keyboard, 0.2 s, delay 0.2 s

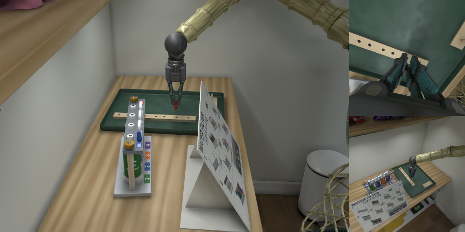R 4 657 1358, 0 100 0, 100 0 -3, 10. Base. Camera 1557, 0 48 88, 100 0 0

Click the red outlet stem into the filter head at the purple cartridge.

> a18 r32 s28 e1 x10
